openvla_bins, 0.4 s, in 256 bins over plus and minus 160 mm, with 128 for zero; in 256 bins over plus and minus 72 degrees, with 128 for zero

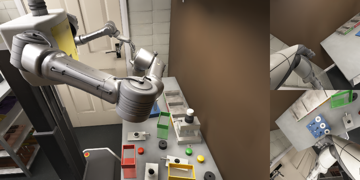R -5 -110 978, -39 -31 87, 20 89 40, 104, tips 9 -10 133, 25 112 135, 7 113 135, -11 113 131. L -72 -319 1399, 7 82 57, -100 7 1, 104, tips 9 10 133, 25 -112 135, 7 -113 135, -11 -113 131. Base. Camera 1615, -7 -82 -57

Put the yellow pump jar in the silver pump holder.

192 88 70 159 138 222 255 128 128 128 128 128 128 128 128 128 128 128 128 128 128 128 128 128 128 255 128 128 128 128 128 128 128 128 128 128 128 128 128 128 128
